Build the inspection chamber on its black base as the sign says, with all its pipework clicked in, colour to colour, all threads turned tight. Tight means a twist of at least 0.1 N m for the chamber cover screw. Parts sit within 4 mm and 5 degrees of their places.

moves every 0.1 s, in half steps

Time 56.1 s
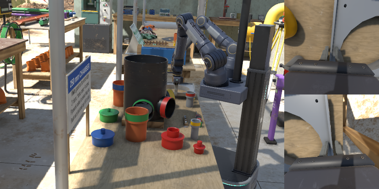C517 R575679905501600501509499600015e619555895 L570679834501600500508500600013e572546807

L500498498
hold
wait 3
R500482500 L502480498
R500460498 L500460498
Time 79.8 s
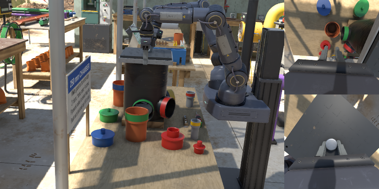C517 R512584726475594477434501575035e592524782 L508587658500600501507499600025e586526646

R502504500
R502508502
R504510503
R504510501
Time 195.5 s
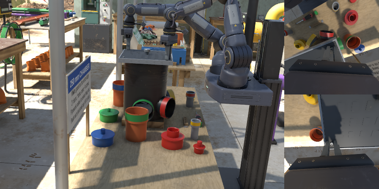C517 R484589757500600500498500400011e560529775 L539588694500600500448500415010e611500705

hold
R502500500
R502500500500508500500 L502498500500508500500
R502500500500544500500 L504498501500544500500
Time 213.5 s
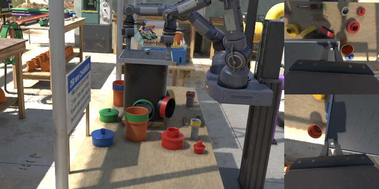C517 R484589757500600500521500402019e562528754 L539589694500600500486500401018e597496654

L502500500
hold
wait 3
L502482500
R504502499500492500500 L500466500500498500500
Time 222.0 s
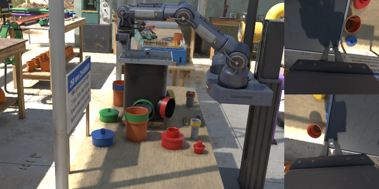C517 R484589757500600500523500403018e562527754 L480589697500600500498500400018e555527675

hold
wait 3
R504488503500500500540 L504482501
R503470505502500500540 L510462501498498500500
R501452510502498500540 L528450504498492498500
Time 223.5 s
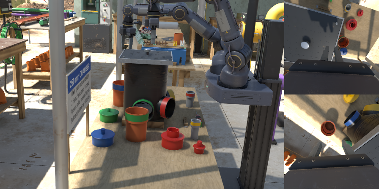C517 R479593785496600504568505427068e559529767 L520567696502600498506498400018e586500665

R479610550500442498500 L577472484505516505500
R482616528499446496500 L550482491504512503500
R483614518497450494500 L531492494
R486602512497458494500 L516498498500502500500
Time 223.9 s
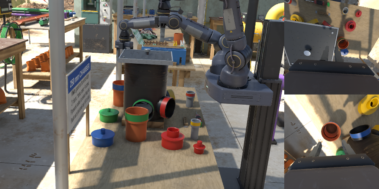C517 R475616791499600501590501457068e552543774 L530564695500600500499500400018e597496657

R491582507498468498500
R495560503498482500500
R500540500500492500500
R502520500
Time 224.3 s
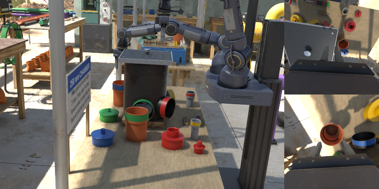C517 R474628792500600500595500468068e549553776 L530564695500600500499500400018e598495657

hold
R502498498
hold
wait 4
R504514501
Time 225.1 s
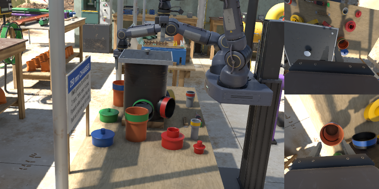C517 R474629791500600501595500468068e549553776 L530564695500600500499500400018e598495657

R504532499
R504552499
R503564496
R502570498498502500500
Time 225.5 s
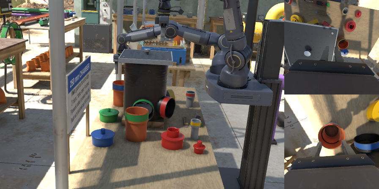C517 R474638791500600501595500468068e548558776 L530564695500600500499500400018e598495657

R504570499
R504562501
R502554498
R502542498
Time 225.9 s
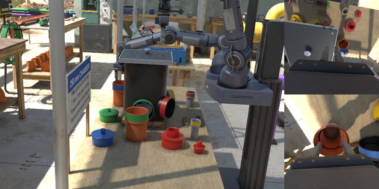C517 R474652791501600500594499467068e547568777 L530564695500600500499500400018e598495657

R502528498
R504514501
hold
R502498500
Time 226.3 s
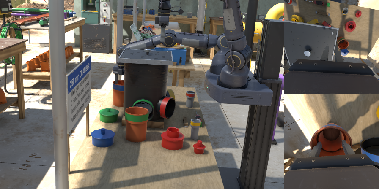C517 R474656791501600500594499467068e547571777 L530564695500600500499500400018e598495657

hold
hold
R504498499500500500526
hold
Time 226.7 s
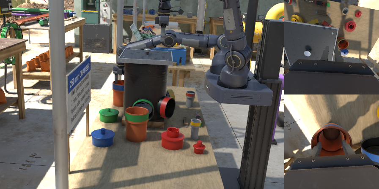C517 R474656791500600500594499467068e547571777 L530564695500600500499500400018e598495657

hold
R502498500
hold
hold
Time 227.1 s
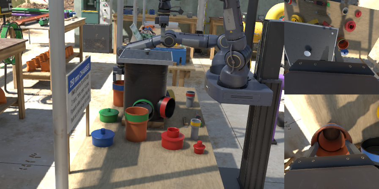C517 R474656791501600500594499467092e547571777 L530564695500600500499500400018e598495657

hold
hold
R504480501
R504462501
R503442505497498504500
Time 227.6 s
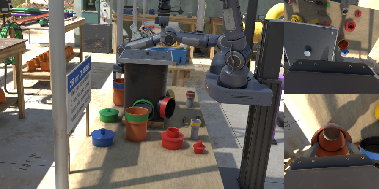C517 R474652791500600499594499467092e547568777 L530564695500600500499500400018e598495657

R506438513494498503500
R510448528485496504500
R515462540477496505500
R521466553469494506500
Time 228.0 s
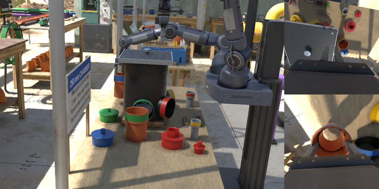C517 R476642797497599487595499470092e549559783 L530564695500600500499500400018e598495657

R524462562465492507500
R526456562464490509500
R529452554464490511500
R533444541464490513500
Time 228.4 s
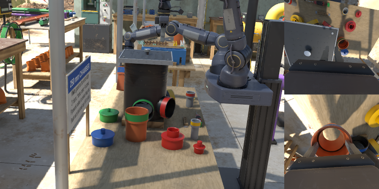C517 R481634809493592462597498477092e554558800 L530564695500600500499500400018e598495657

R537438527464490513500
R543430512466490515500e534458543
R547426498467490518500e539442536
R546428490473490518500
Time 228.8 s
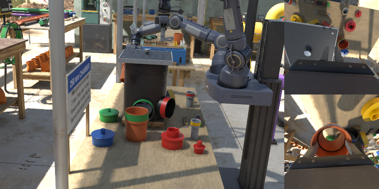C517 R489620812486579440599505484092e561549810 L530564695500600500499500400018e598495657

R540436489475490517500
R529450492482492512500
R521466493487494508500
R511482493
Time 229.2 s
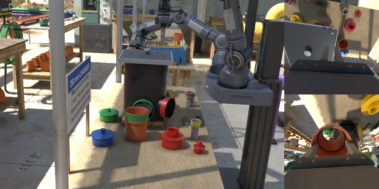C517 R494612810483570431599512488092e568541814 L530564695500600500499500400018e598495657

hold
hold
hold
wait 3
B500498500
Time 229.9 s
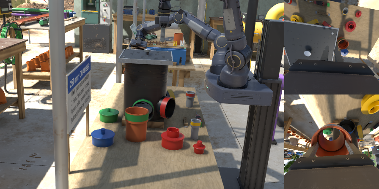C517 R494611810483570431599512488092e568541814 L530564695500600500499500400018e598495657

B500497500
B500495500
B500494500
B500493500
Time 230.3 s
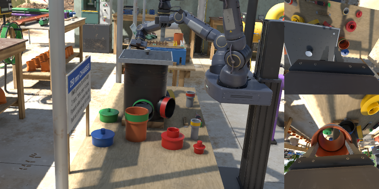C517 R495611812483571431599512488092e568541816 L530564697500600500499500400018e598495659

B500492499
B500491499
B500490499
B500490500
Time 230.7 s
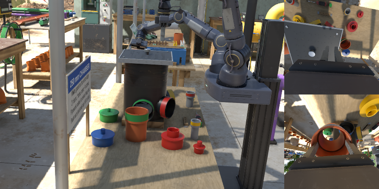C517 R495611816483571431599512488092e569541820 L530564701500600500499500400018e598495662

B500489500
B500489499
B500489499
B500489499
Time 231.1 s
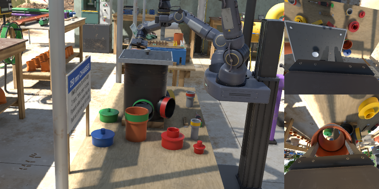C517 R495611821483570431599512488092e569541824 L530564706500600500498500400018e598495667

B500489500
B500490499
B500490499
B500490499
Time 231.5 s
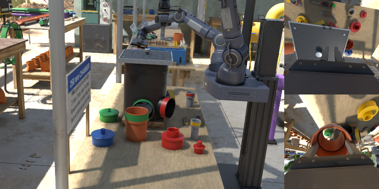C517 R496611826483571431599512487092e570541829 L530564710500600500498500400018e598495671

B500491500
B500493500
B500494500
B500495500
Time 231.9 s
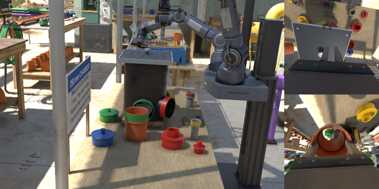C517 R496611828483571431599512487092e570541832 L531564713500600500498500400018e598495674

B500496500
B500497500
hold
B500493499
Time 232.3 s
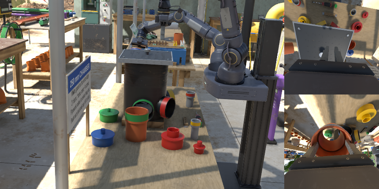C517 R496611830483570431599512487092e570541833 L531564714500600500498500400018e599495676

B500480498
B500465498
B500458498
B500461498
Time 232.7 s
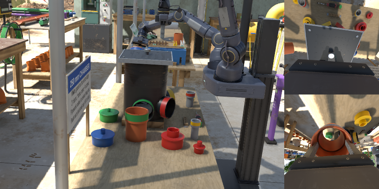C517 R498611845482570431598512487092e571541846 L532564729500600500498500400018e599495688

B500476499
hold
hold
hold
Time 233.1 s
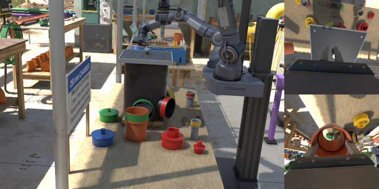C517 R498611848483571431598512487092e572541851 L532564732500600500498500400018e600495693

R503498505
hold
hold
hold
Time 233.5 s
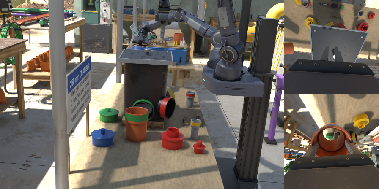C517 R498611849482570431598512487092e572541852 L532564733500600500498500400018e599495694

hold
R502498498500500500500
hold
R502504498e498510500 L502506498e498508502
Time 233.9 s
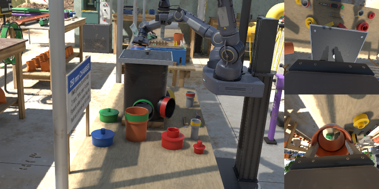C517 R498612849483571432598511487092e572541852 L532564733500600500498500400018e599495694

R502518498e498526500 L502522498e498524502
R502536498e498542502 L502538498e496540501
R502548498e498552502 L502550498e496546501
R502552498e498552502 L502554498e496546501
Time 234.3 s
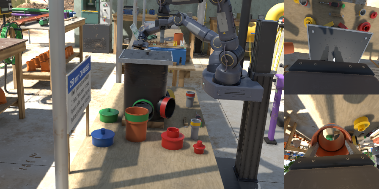C517 R498620849483571431598511487092e571548852 L532573733500600500498500400018e599502694

R502546498e498550502 L503550496e498546502
R502538498e500546500 L503542496e498546502
R502524498e502540500 L502528498e500544502
R502512498 Le500528502
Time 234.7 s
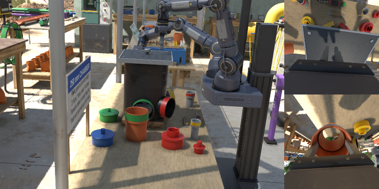C517 R498628849483571432598511487092e572557852 L532581733500600500498500400018e599511694

L502502498
hold
hold
hold
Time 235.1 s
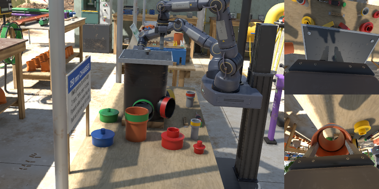C517 R498628849483571431598512487092e572558852 L532581733500600500498500400018e599512694

hold
R508500489496498501500
R513506478490496503500
R521514463482494501500
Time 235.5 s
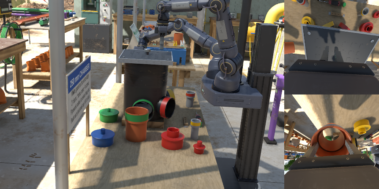C517 R499629846483567428599512488092e572558852 L532581733500600500498500400018e599512694

R529522452475490503500
R537530440469488504500
R542536431463486503500
R540538427463486505500
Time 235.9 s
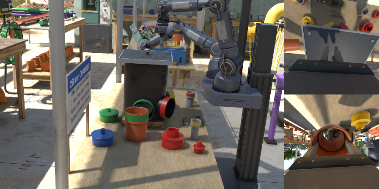C517 R507636833489549414599512494092e572562855 L532581733500600500498500400018e599512694

R539542427463486507500
R534544430464488511500
R532552430464490515500
R526554433465494519500
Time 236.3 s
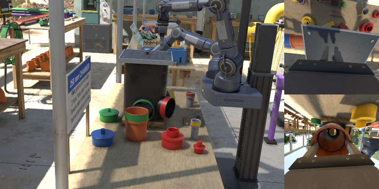C517 R513647819493525404598520498092e571574859 L532581733500600500498500400018e599512694

R519556434467496522500
R516552442469496520500
R513546449473498516500
R511534463482498514500
